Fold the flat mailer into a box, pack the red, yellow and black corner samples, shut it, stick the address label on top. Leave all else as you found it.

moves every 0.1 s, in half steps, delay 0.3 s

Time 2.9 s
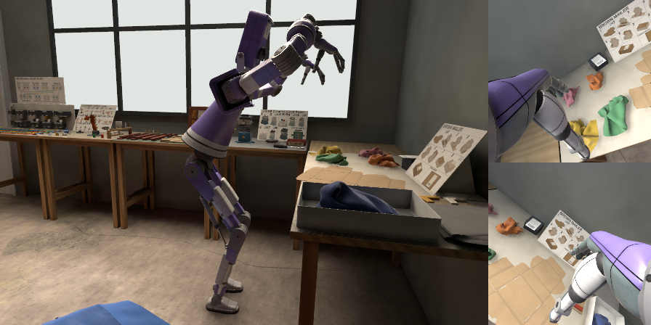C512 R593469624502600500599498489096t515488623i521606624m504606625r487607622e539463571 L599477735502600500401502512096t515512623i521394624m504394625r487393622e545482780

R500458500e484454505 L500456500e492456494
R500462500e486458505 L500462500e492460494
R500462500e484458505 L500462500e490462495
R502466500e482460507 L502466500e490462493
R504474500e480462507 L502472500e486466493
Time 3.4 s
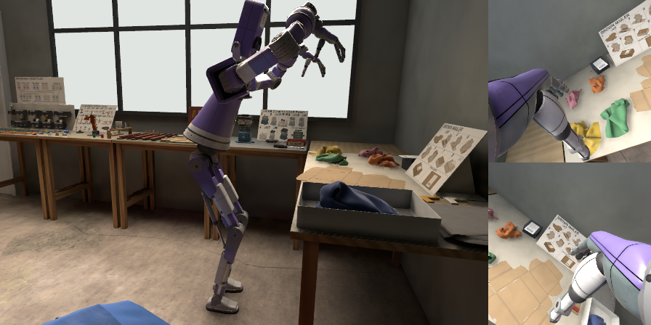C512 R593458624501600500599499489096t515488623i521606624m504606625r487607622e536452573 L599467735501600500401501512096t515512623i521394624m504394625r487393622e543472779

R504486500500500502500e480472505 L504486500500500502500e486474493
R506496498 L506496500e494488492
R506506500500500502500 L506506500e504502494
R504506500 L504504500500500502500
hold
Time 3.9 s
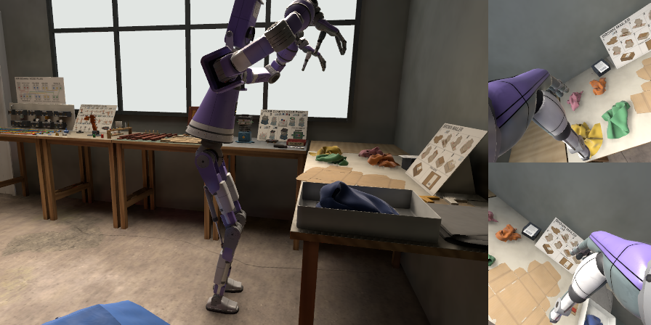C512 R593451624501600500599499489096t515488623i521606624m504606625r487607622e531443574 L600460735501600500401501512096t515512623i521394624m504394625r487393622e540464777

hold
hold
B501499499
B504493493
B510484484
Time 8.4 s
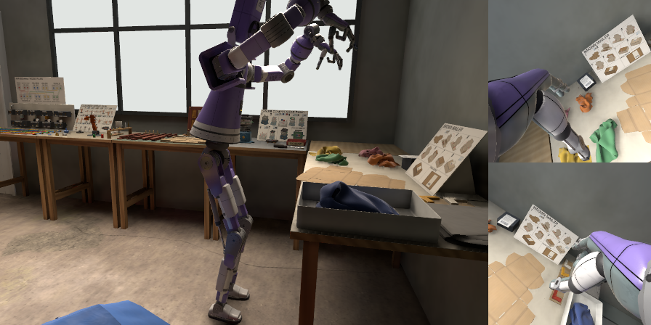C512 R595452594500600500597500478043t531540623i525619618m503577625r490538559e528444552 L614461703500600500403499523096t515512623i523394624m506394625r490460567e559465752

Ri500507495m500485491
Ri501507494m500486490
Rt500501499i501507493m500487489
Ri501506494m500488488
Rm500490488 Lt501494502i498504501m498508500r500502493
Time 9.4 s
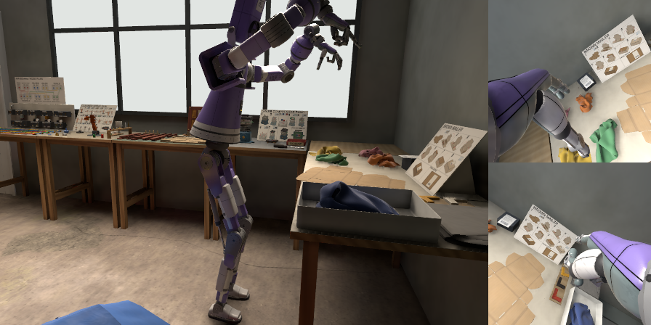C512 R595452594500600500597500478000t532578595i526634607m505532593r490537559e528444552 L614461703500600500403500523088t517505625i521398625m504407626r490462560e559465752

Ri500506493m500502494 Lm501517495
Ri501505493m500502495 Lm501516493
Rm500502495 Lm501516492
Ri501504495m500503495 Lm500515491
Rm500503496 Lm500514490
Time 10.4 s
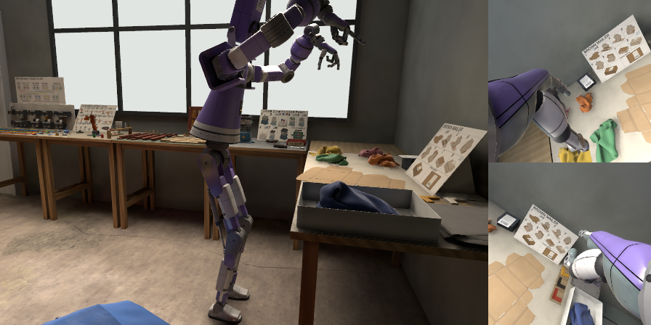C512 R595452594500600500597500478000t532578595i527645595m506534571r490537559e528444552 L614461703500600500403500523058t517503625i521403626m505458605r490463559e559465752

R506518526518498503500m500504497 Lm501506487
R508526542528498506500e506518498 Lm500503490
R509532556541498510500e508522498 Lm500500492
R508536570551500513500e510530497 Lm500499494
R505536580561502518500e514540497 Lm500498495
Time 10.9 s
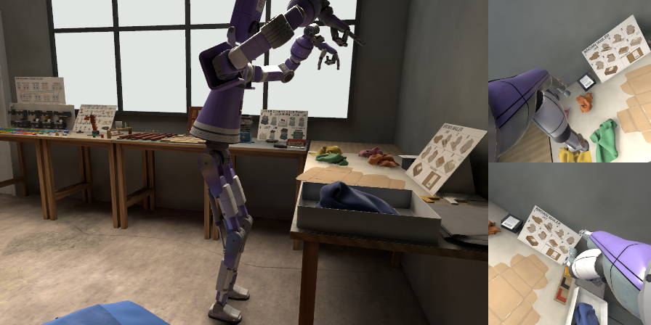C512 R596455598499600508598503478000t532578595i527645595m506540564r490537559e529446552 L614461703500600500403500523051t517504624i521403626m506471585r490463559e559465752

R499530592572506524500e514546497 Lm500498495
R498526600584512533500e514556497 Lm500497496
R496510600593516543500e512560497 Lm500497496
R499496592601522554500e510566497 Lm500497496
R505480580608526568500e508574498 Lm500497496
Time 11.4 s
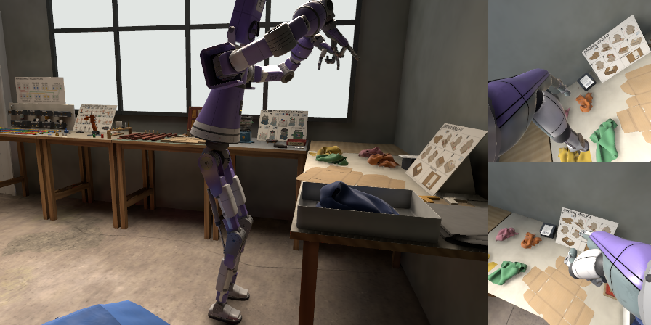C512 R596463620485581556595528484000t532578595i527645595m506540564r490537559e532456551 L614461703499600500403499523053t517504624i521403626m506469575r490463559e559465752

R515462559613530580500e502576498 Lm500497496
R528452536613532588500e498576498 Lm500497496
R537444512614530592500e492574498 Lm500496496
R540440492607526588500e488564497 Lm500496497
R537438476601524584500
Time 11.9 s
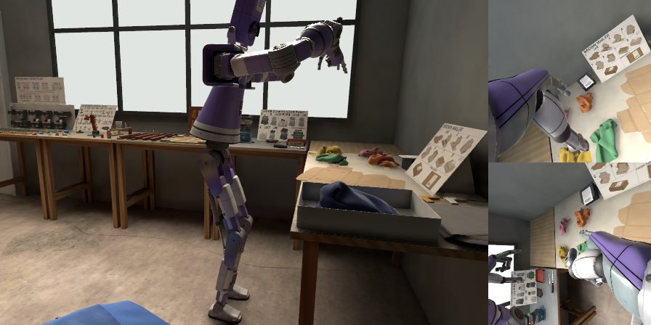C512 R598455642483492598562577517000t532578595i527645595m506540564r490537559e534474551 L614461703500600500403500523055t517504624i521403626m505464568r490463559e559465752

R530448464593520577500
R526458456591518575500
R527476446591516577500
R527500440589512579500
R526524438589512581500
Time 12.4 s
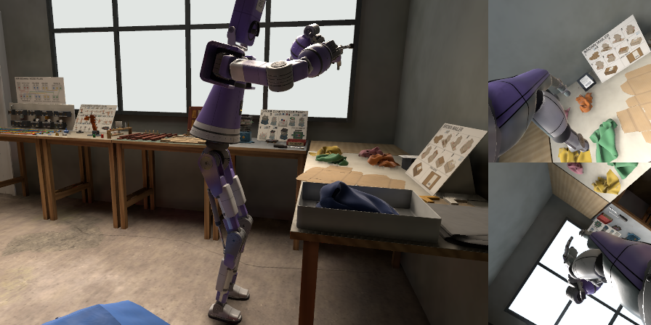C512 R609437636536424554515562577000t532578595i527645595m506540564r490537559e530487550 L614461703499600500403499523057t517504624i521403626m505459564r490463559e559465752

R521546441585510581500
R515568445583510581500
R507588450581512579500e478532495
R501610452575516580500
R497636444573522586500
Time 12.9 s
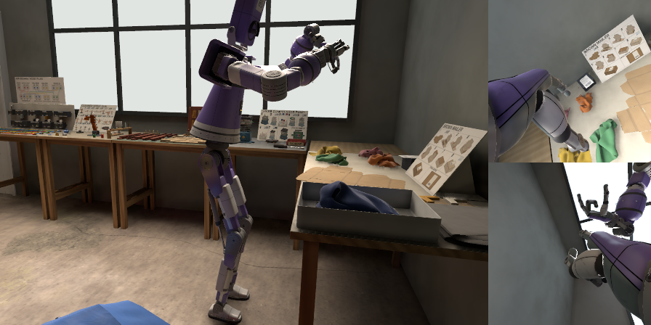C512 R617443619588453494504494600000t532578595i527645595m506540564r490537559e525495548 L614461703499600500403500523057t517504624i521403626m505459564r490463559e559465752

R494672432572528594500e467528490
R485706419568538600500e459524486
R467726412564546602500e455522485
R443716413556550599500e455518485
R423698420550550593500e457516484
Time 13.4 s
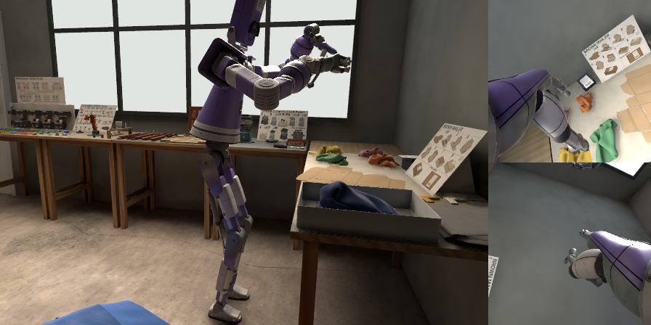C512 R617482603587539472546450573000t532578595i527645595m506540564r490537559e517502546 L614461703499600500403499523057t517504624i521403626m505459564r490463559e559465752

R412666435541548584500e463512488
R405640445533546576500e465508490
R405612459526540565500e471506492
R414586469519534555500
R424566476515530547500
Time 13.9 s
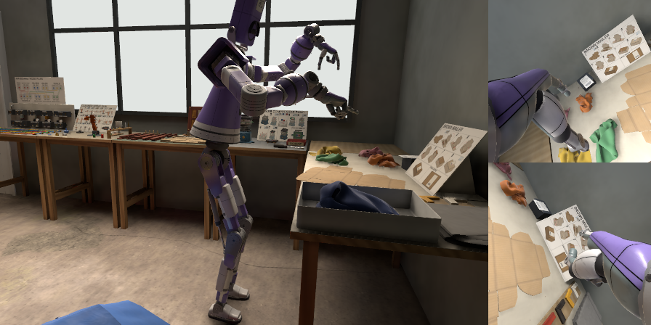C512 R596535583516597482597489523000t532578595i527645595m506540564r490537559e505506542 L614461703500600500403500523057t517504624i521403626m505459564r490463559e559465752

R437546482512524537500
R453532489508518528500
R470520494505510518500
R486508499502504508500
hold
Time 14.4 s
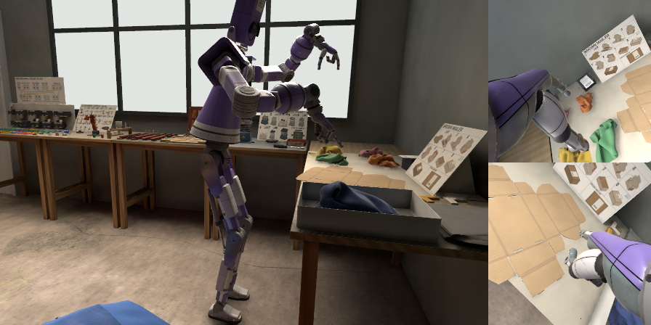C512 R574554577471596499596529498000t532578595i527645595m506540564r490537559e500507540 L614461703500600500403500523057t517504624i521403626m505459564r490463559e559465752

R500500500
hold
hold
R504520498 L505528490500502500500e492504508
R510552495 L513570477502504502500e487518517
R514576493500500502500 L518606467502506504500e489534515
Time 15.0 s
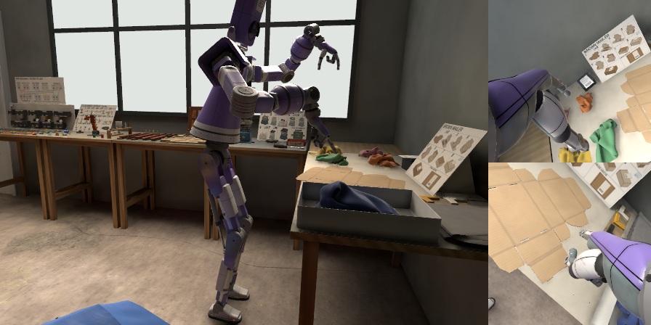C512 R571555577466594502594534495000t532578595i527645595m506540564r490537559e499507540 L614461703500600500403500523057t517504624i521403626m505459564r490463559e559465752

R516580493 L520612465502508504500e494542506
R518578491 L520610463502508504500e498542500
R514582493 L520610465502508504500e502544496
R510562495 L520614463502506502500e505550490
R504530498 L520612463502506502500
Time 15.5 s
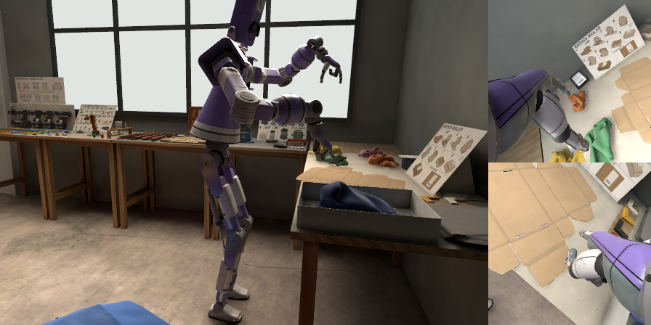C512 R575572575465594502594535495000t532578595i527645595m506540564r490537559e500513544 L618484696497600502404496528057t517504624i521403626m505459564r490463559e558473754

L520610463502508502500
L520610465502508504500
L520612465502508504500
L520612465502506502500
L520612465502506502500
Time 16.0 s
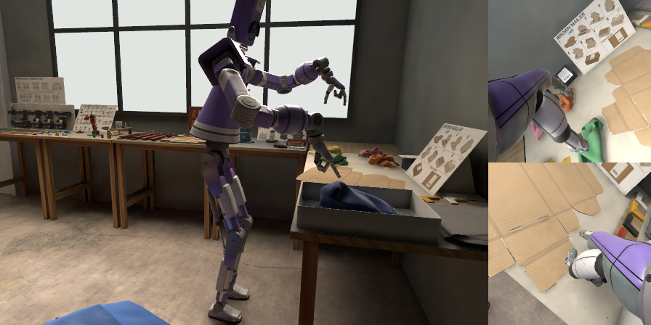C512 R576580575465594502594535496000t532578595i527645595m506540564r490537559e501516547 L623513686494600505406492534057t517504624i521403626m505459564r490463559e559485750

L520610465502506502500
L520606465502506502500
L518604467504506502500e510536461
L516596469504506502500
L516594469502506502500
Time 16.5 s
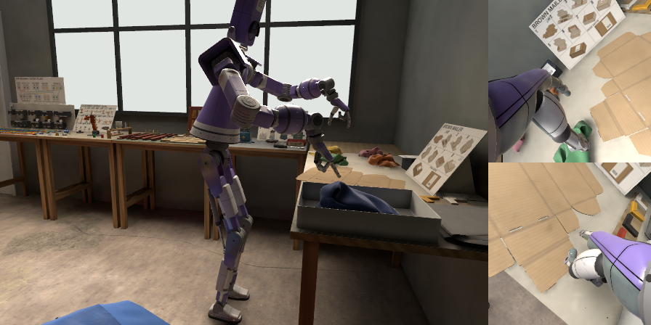C512 R576580575465594502594535495000t532578595i527645595m506540564r490537559e501516547 L628542677491599508409489539057t517504624i521403626m505459564r490463559e562497741

L516594469500506502500
L518590471502506500500
L518588471502506500500
L516590469502506502500
L513568479
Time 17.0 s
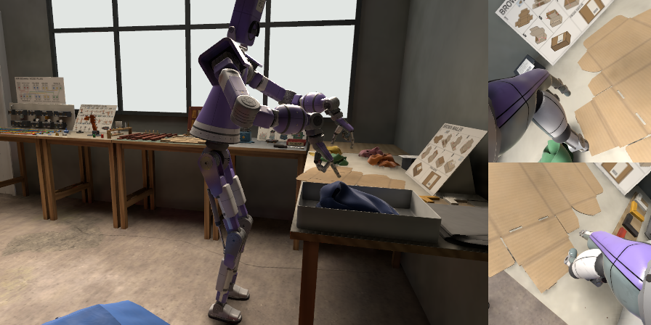C512 R576580574465594502594535495000t532578595i527645595m506540564r490537559e501516547 L632566670489599511411486544057t517504624i521403626m505459564r490463559e564506729

L505534490
L504504498500500498500
L500498500
hold
R502514500 L502512500
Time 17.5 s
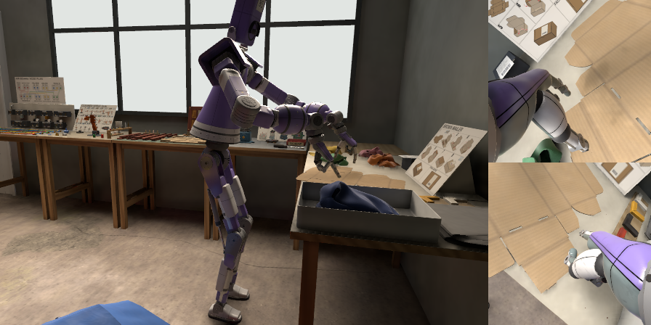C512 R576580574466594502594535495000t532578595i527645595m506540564r490537559e501516547 L634579665488599512413484546057t517504624i521403626m505459564r490463559e565511720

R504534498 L504530500
R504546500 L502544500
R502544500 L502542500
R500536500 L500534500
R498528500 L498526500
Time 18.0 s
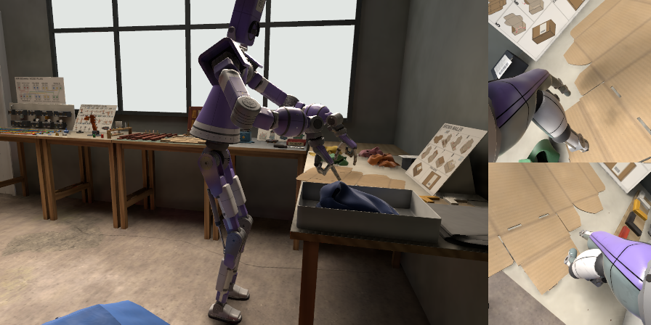C512 R577586574465594502594535496000t532578595i527645595m506540564r490537559e501518548 L635585665488599512413484546057t517504624i521403626m505459564r490463559e564513717

R498516500 L494516502
R494508500500498500500i500501499 L488508505500498500500
R490506501500496502500i500502496 L475506510500494500500i500499500e492502529
R486504501498492502500i501504494 L461506514502492502500i500502500
R482502501498492502500i502504493 L451504517502492502500i500506501
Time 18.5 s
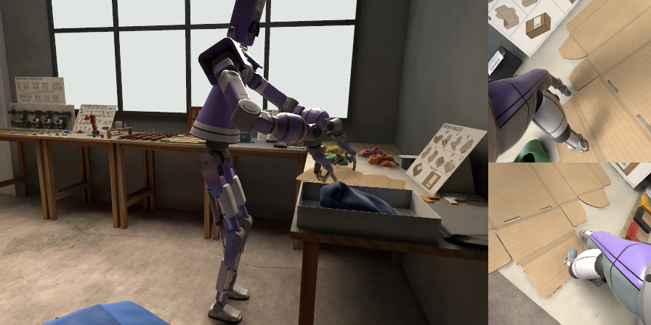C512 R576591574466594502594534496000t532578595i527646593m506540564r490537559e501520550 L634590665489599511412485546058t517504624i521401625m505459564r490463559e563515716

R480502501500490502500i503504493 L449504517500490502500i500508501
R482500501500490502500i503502496 L447504517500490502500i501511501
R484500501500490500500i502501498 L449504517502490504500i501511501
R484498501500490500500i501499501 L449504517502490504500i501509502
R484500501500490502500i499498504 L449504517502492504500i500504502
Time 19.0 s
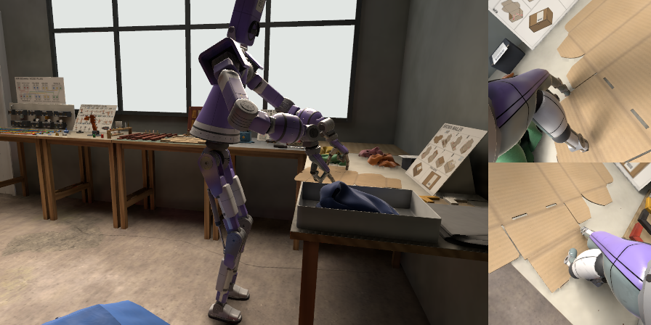C512 R572592574466594499594534503002t532578595i529651587m506540564r490537559e498519548 L623590669489599510409486539057t517504624i521404625m505459564r490463559e558517727

R484500501500492502500i497497504 L447506517502492502500i499500501
R484500501500492500500i496497504 L447506519502490502500i499494500
R482500499500490500500i496493509 L447506519502490504500i499492498
R482502499500490502500i498488514 L447506519502490504500i499494498e480498529
R482502499500490502500i501487514 L449504517502490504500i499493497
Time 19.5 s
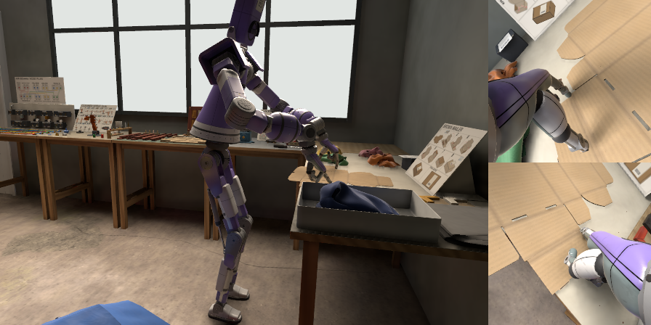C512 R568592575466594496593534510001t532578595i526648590m506540564r490537559e495518546 L611590672489599509406486532058t517504624i521403626m505459564r490463559e552518736

R482504501500490502500i503486514 L449502519500490502500i500499499
R482506501500492504500i506487513 L457502515500492502500
R484506501500494506500i508489510 L469502512
R488508501498496506500i508492507 L484502505502496502500i500501500
Ri506496502
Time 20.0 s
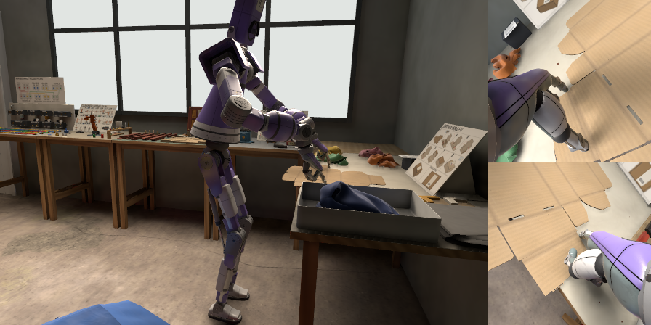C512 R565591574469595494593532518000t532578595i526641600m506540564r490537559e492516544 L599590677487599508404485524062t517503625i520393623m505459564r490463559e546518743

R494504502i503501498 L500490500500500502500i500501500
R498492502i500503496 L506472498
R502480502i497505495 L510468497i500501500
R506474500i495505495 L506480498
R506480498i497501499
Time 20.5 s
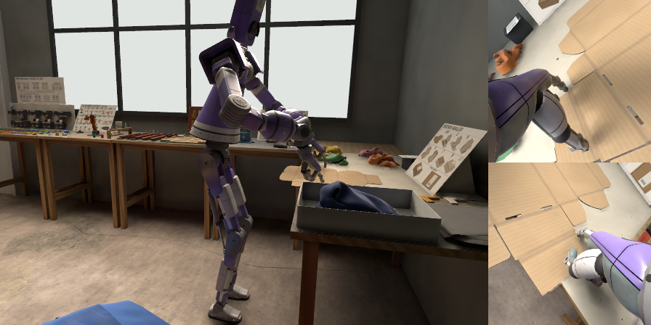C512 R564590574468594493592533519000t532578595i530642598m506540564r490537559e491515544 L597588677486599509404485523062t517503625i521393622m505459564r490463559e545518744

Ri499498503
hold
Ri501498502
Ri501499501 Lt499498500i501505501m500501503r500499502
R513494483502494492500 L487500485496502494500t498499500i503511504m500489542r501498506
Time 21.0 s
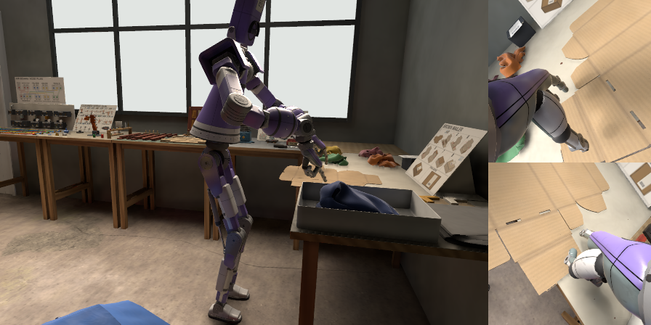C512 R564587574466594493592535519000t532578595i526645596m506540564r490537559e493514543 L598586677486599508404484523062t517503624i521393622m505459564r490463559e546517744

R532484458507486480500 L470500464491504484500i503509503m501450560
R547476439508480471500 L457502444487504481500r500498504
R553474439510478469500 L456502434489504481500m501459517r500499502e483530483
R559474446510476469500 L464502430491504484500m500483502
R563476454512476471500 L474502429495502488500r500500501
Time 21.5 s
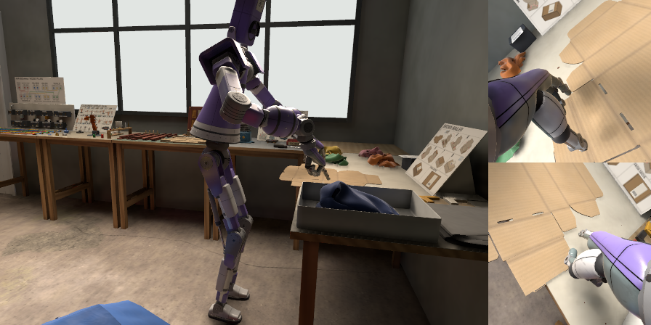C512 R570584567478597493593523528000t532578595i527644597m506540564r490537559e491511541 L593586671494600503403494525075t515503624i524403625m506421623r490461565e543520744

R568478462512476471500 L478506427498500492500
R566480470512474473500 L480510429498500492500
R567484478515472475500 L483518443498500492500
R569484482515470477500 L488526467498500492500
R569484486513476479500 L493522488497500488500
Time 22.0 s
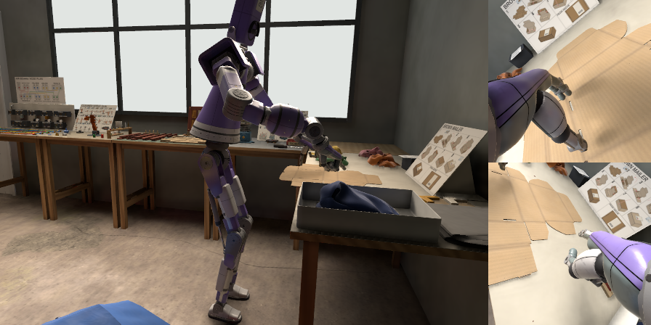C512 R588578556503600502587496549000t532578595i527644597m506540564r490537559e495511541 L586587652505600499404505527084t515503624i524404625m506404625r490460566e541529733

R572482492511484483500 L494510498495500478500e480510507
R564484500507492490500 L490500505492500470500
R557484511504496494500 L488500505490500467500
R539488510502500496500 L488500505490500467500t501499500
L488502505492500466500
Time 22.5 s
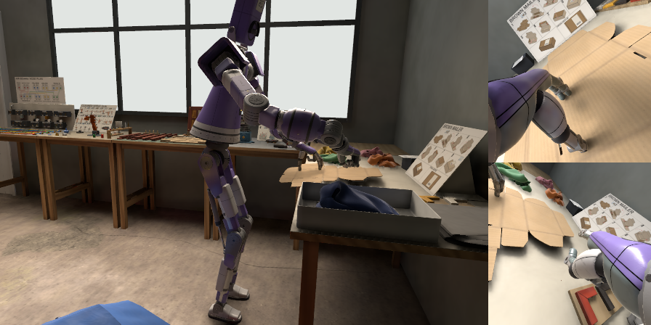C512 R606573554518597516575476562000t532578595i527644597m506540564r490537559e514514552 L584589648520598495406520526085t514504624i524404625m506404625r490460566e537533730

R502502500 L490502505492500466500t501499500
L488504505492500466500
L490504505492500466500e474510500
R502500500 L490506505492500466500e478510495
L494506504492500474500e486508495
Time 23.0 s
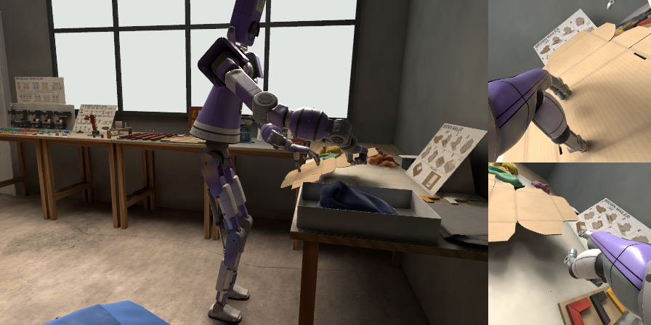C512 R611572556520597517575474562000t532578595i527644597m506540564r490537559e519513554 L582588648546588487415548523085t514503624i524404625m506403625r490460566e527537733

Lt502499501
hold
hold
Lt502500500
hold
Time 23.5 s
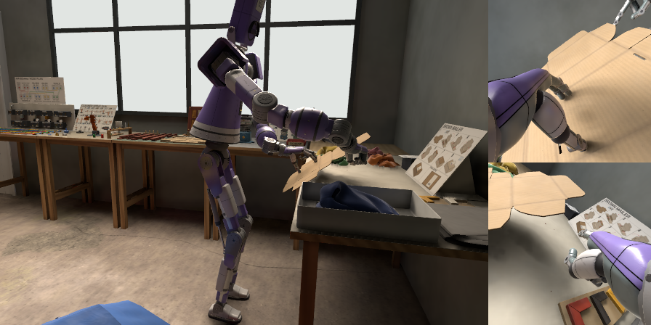C512 R611572556520597517575474562000t532578595i527644597m506540564r490537559e519513554 L581587648560578483425562521084t514502625i524404625m506403625r490460566e524538733

Lm499501500
R502502498 Lt503501500
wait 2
R502500500 Lm500501500
hold
R504498508 Lm500502500
R514484535
R524472563500498500500 Lt504501500
R535474578e508498504
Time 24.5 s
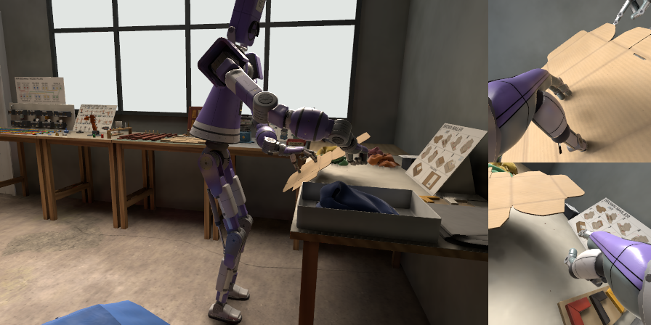C512 R611572556520597517575474561000t532578595i527644597m506540564r490537559e520513555 L581587648560578483425562521084t514502625i524404625m506403625r490460566e524538733

R539486578e521496515
R544494576
R546494567 L504508500500498502500
R535494556 L508512500503498512500m500501501
R520490539 L514512499507500524500m500501501
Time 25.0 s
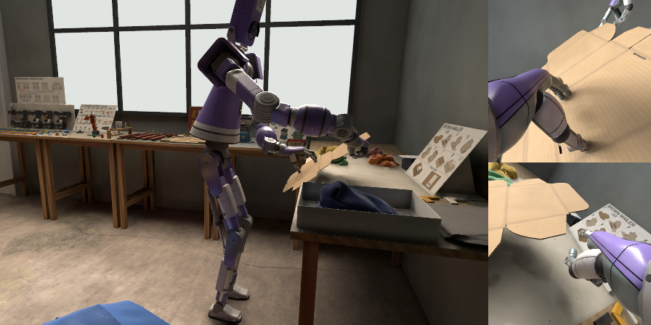C512 R618567572519597517574475562000t532578595i527644597m506540564r490537559e523512557 L581587649560578483425562521084t515503624i524404625m506404625r490460566e524538733

R509496519500498500500 L516514499510500531500
R504506508500496500500t500500497 L518514497508500534500
R504512500t500497500i500500499 L516514497508500534500
R502514498498496500500t500495501i500502497 L514514497508500534500
R502512498t500494502i500502496 L514514497510500533500
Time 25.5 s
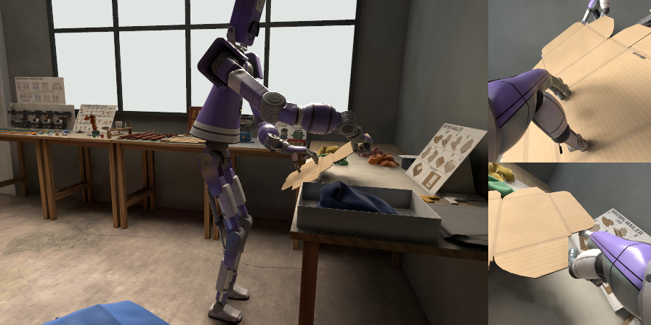C512 R624565583519597517574475563000t531578595i527643597m506540564r490537559e528512562 L582588648546588488415547524084t515503624i524404625m506404625r490460566e528536733

R502512498498496500500t500496500i501502496 L512514499510500535500t503500500m501499501e539486486
R502512500500496500500t500500497i501501498 L512516499508500536500e539484486
R502510500500496500500 L510516499508500534500e535486484
R502510498t500506500i501495507 L506520500508500530500t502499500m501498500
R498504498498494500500i501495507 L504522498505500524500m501497500
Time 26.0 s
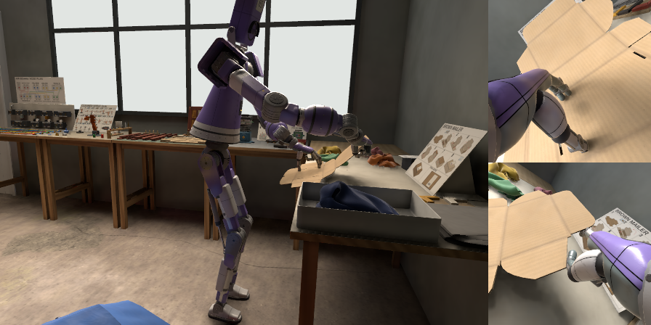C512 R625569582518597517572475565005t531573595i526644594m506540564r490537559e530512565 L584590648519598495405519526084t516504624i524404625m506405625r490460566e537533730

R484474499496484504500i502495507 L500520500503500514500t501498500
R466446498492472506500t500501502i502497504 Lm501496501
R454434499488468509500i503502499 L496516502t501496501
R448440503488468509500i502507492 Lm502495501
R446444507490468509500i501505494 Lt501496501m502495501
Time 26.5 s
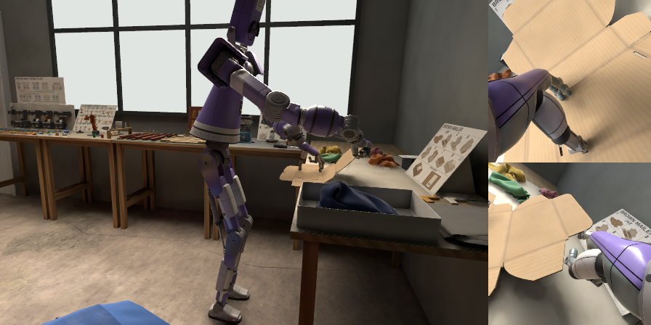C512 R622567582515598516567478571000t531579594i527639602m506540564r490537559e530510563 L585591647501600499404501527085t516505624i524404625m506406624r490460566e541532727

R441448511490466509500i499505493 Lm502494501
R435454514488468507500i498505493e476476461 Lt500495501
R439462514488472507500i499505493
R460478508494482504500i500502496 Lm502493501
R496498502500496502500i502499501 Lt500495501
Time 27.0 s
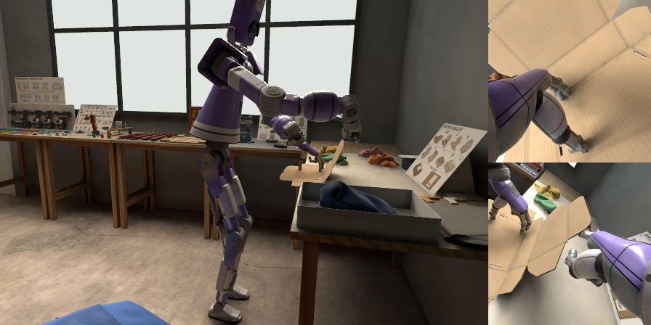C512 R608552583505600509545490589000t531578596i526644596m506540564r490537559e524505553 L585591647501600499404501526085t516504624i524404625m506406625r490460566e541532727

R534518494506512500500i503495506 Lt500495501
R561532486512524495500i504492510 Lm502493502
R569546484514530493500i504492510
R567554486512532493500i502493508 Lt499495501
R562560490510534491500i499498503 Lm502492501
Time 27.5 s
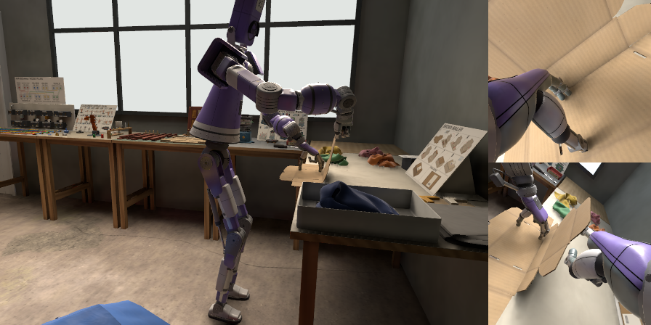C512 R605550584503600507541492591000t531578596i527644595m506540564r490537559e525504553 L585591647501600500404501526084t516504624i524404625m506405625r490460566e541532727

R558562495509534489500i497504495 Lt499494501
R552570497509534489500i495506493 Lm502491501
R546568499508530492500i494506493 Lm502491500
R528546498504520494500
R512518499i500505494
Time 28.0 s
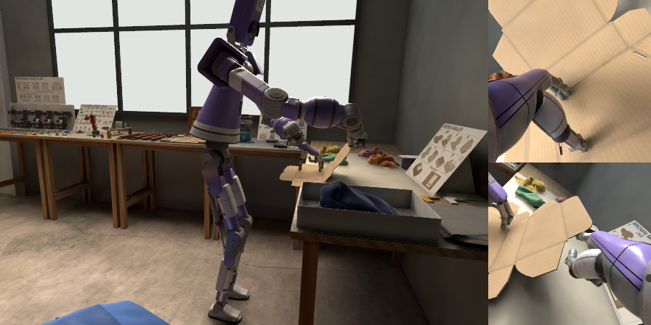C512 R620564582513598516563480575000t531578596i527639602m506540564r490537559e531510563 L585591647502600499403502526084t516503625i524404625m506405626r490460566e541532727

Ri506505494 Lt499494500m502492500
Ri508504494
R504502500500500500500i511504494
Ri510504493
Ri506504493 Lm502494501
